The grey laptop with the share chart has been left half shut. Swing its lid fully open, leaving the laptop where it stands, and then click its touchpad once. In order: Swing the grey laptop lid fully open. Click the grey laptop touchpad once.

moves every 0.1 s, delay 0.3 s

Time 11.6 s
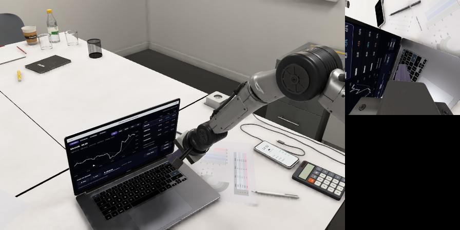C532 R499652428459576551562564455000e555549359

R480486488515494510500
R480486488514494510500
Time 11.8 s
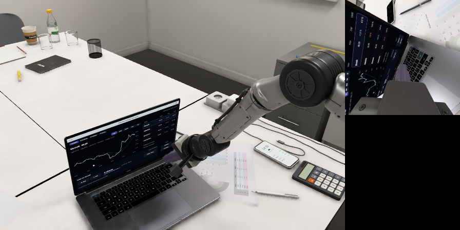C532 R496648426452566557559573466000e555549356

R480485488514494510500
R480485489514494510500
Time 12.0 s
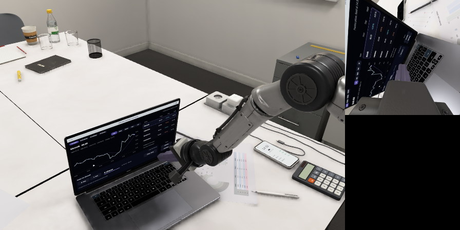C532 R493646424446559560556578473000e555550354

R480486489514495511500
R480486489514495511500
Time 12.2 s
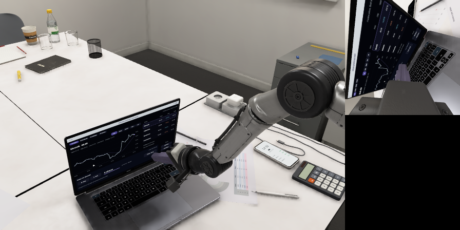C532 R487642421438545564550586488000e553552353

R480487488514495511500
R480486489514496511500
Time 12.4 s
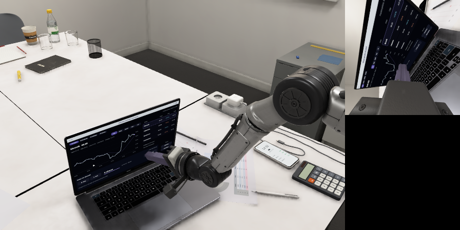C532 R483639418432533565543590499000e552555352

R480486489514497512500
R480486490514499512500
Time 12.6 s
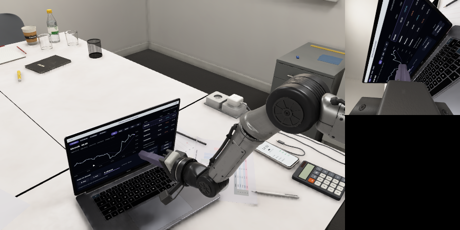C532 R478636416428521566536593510000e549558352

R481487490514502512500
R482487491513505513500
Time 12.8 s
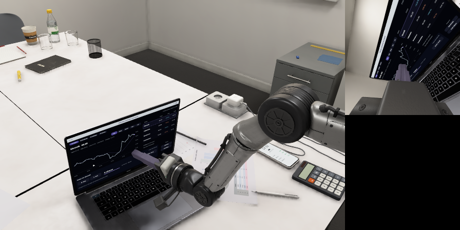C532 R474633413424508565528594521000e546563352

R484488492511506513500
R485488492510507513500
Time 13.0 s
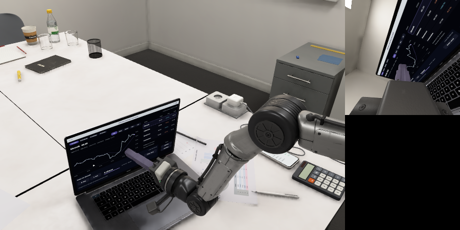C532 R470630411424494564519593531000e543568351

R485488493509509514500
R486489494508509514500
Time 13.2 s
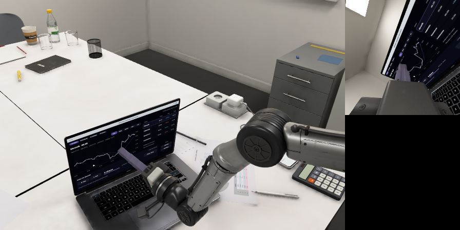C532 R466627409427480566511591540000e538574350

R488489495507509514500
R489489496506509514500
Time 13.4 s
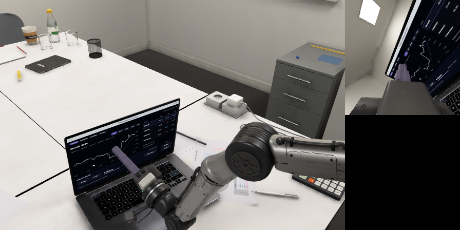C532 R462624408433468567505588547000e534580348

R490489497506508515500
R491490497506508515500
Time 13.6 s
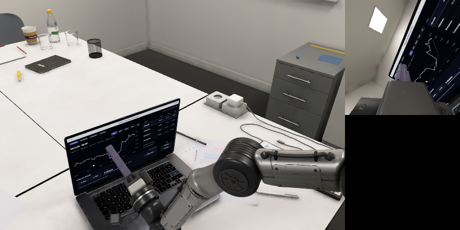C532 R459622406442457569499585552000e529586346

R492490499506507515500
R494491500507505514500
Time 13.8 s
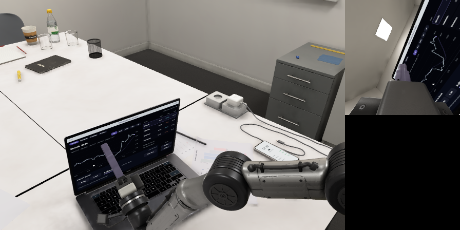C532 R457620405452448571494583556000e525592344

R497493501507504511500
R498495500505502508500
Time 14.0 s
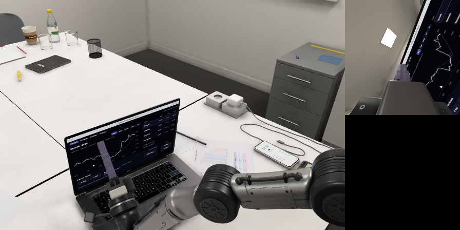C532 R455617405463440571488579561000e521599343

R499496500503501504500
R499499500501500501500
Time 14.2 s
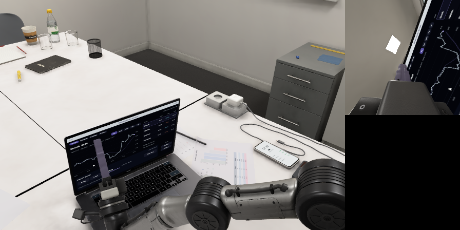C532 R453615405473433569482574565000e518606343

hold
hold
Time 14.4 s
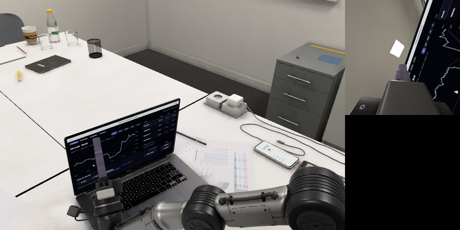C532 R453614405479428566479570569000e517610343

R496502506500500500500
R492504511
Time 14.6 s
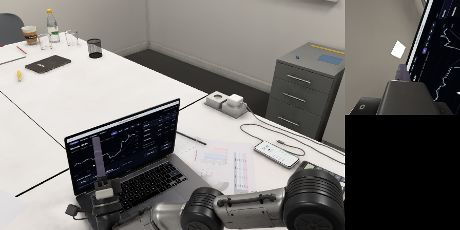C532 R453614405480427566479569569000e517611343

R492505511
R493506510498499499500
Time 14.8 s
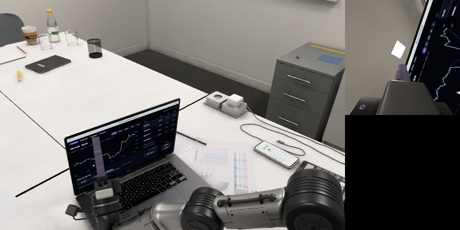C532 R453614405479427566479569569000e517611343

R493511511495498498500
R491516512492498497500
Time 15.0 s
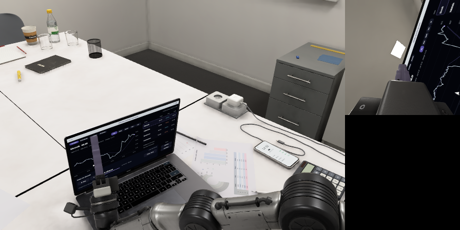C532 R451615408480427566479569569000e516614344

R491522513490498496500
R490523514489497495500
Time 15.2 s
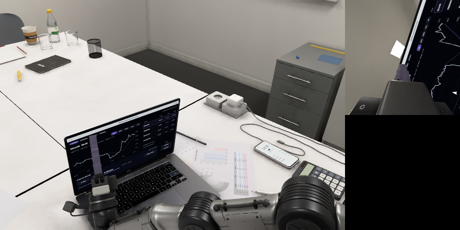C532 R449615410479428566478570568000e516616345

R490525514488497495500
R491526513488498495500
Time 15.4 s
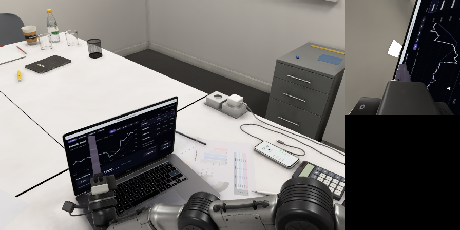C532 R447618412477432570478574564000e515617345

R493525511489498495500
R494524509491498495500
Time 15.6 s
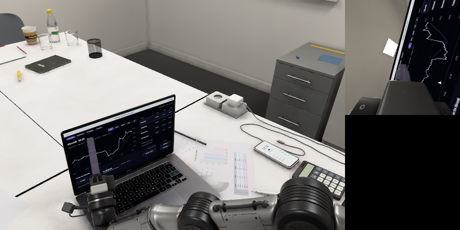C532 R446622415474438574479579558000e515617345

R498513504496499497500
R502500499501500499500
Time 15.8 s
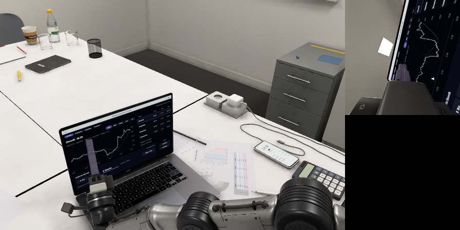C532 R444626417472444578480583552000e515617345

R506487494507501501500
R507476492511501504500
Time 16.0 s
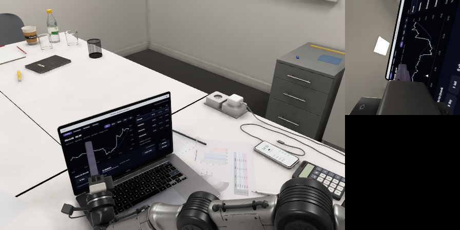C532 R443628418470448580480585548000e515617346

R507472490513500505500
R506475492513499505500
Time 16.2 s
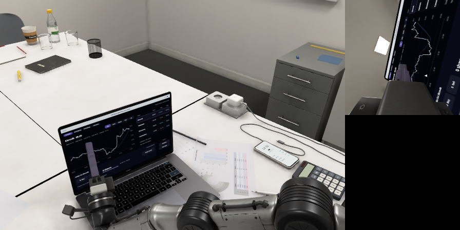C532 R444628417470446579481584550000e515617346

R503480496511498505500
R501486498509497503500
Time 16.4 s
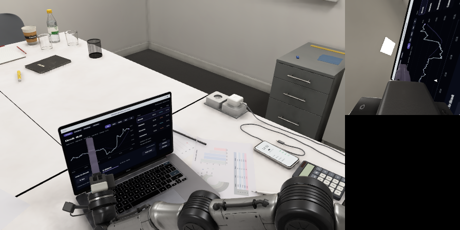C532 R445622416472438573478578558000e515616346

R500492499505498502500
hold
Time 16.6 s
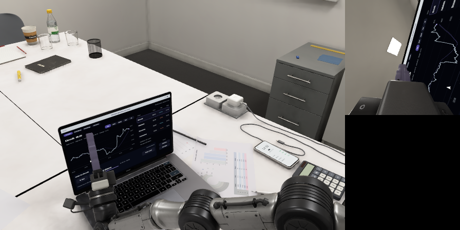C532 R446616414474430567475572565000e516617347

hold
R496502505
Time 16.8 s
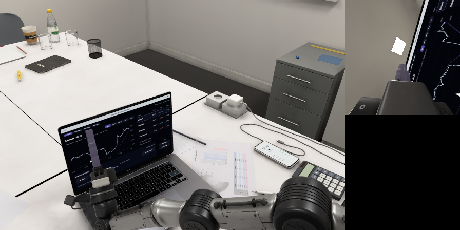C532 R446614414474427563473568568000e516618349

R492503511
R492506512498499499500
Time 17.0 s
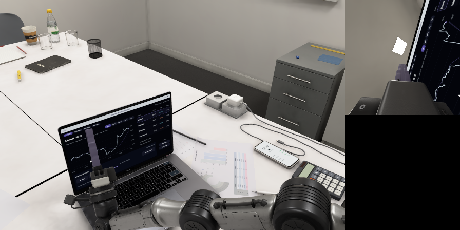C532 R446614414475426562472567569000e516619349

R493507509496499498500
R494509508495499498500
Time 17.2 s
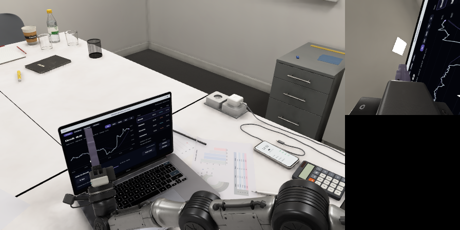C532 R445614415475426562472567568000e516620349

R494512508495498497500
R492517510494498496500
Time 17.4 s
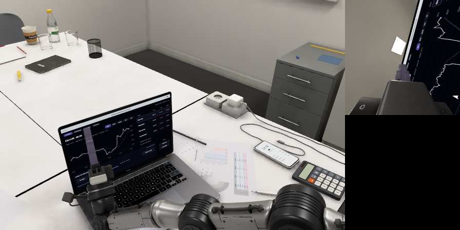C532 R443615418473427563472569567000e516623350

R490519511493498496500
R489520513492498496500
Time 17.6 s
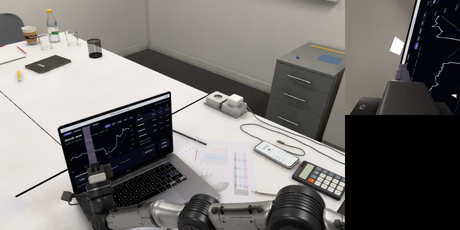C532 R442616419473429565471571565000e516624350

R488521514492498495500e498504503
R488522514491498494500e497500504
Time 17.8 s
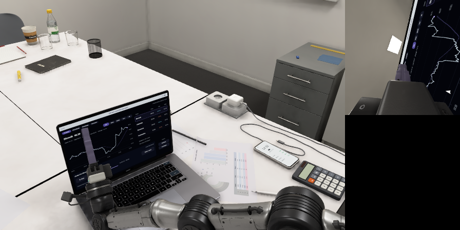C532 R441618421471431566472573563000e516624351

R489524513491498494500e498502502
R489524511491498495500
